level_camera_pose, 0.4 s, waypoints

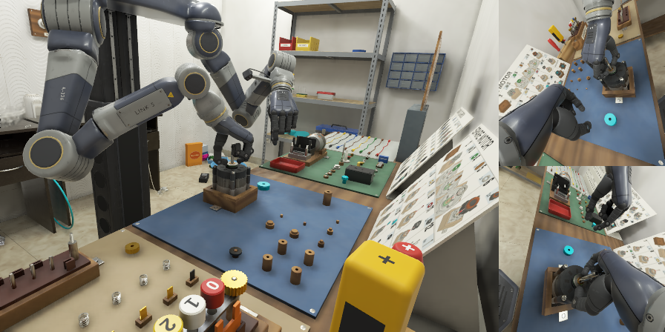R -27 232 693, -2 100 4, 89 0 46, 14, tips 17 25 107, 18 66 108, 6 44 66, -10 41 59, -21 41 53. L 84 179 802, -1 100 0, -4 0 100, 12, tips 15 -28 124, 15 -66 125, 7 -43 74, -10 -40 66, -21 -39 59. Base. Camera 332, 2 32 95, 100 -6 0
R493558423498600504589500546014t500500500i500500500m500500500r500500500l500500500 L521545451499600500496500600012t500500500i500500500m500500500r500500500l500500500 B500500500

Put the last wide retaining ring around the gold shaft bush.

R494558423498600504589500546000t500502498i501495498l501500500 L521545451499600500496500600013t500501500l500500499
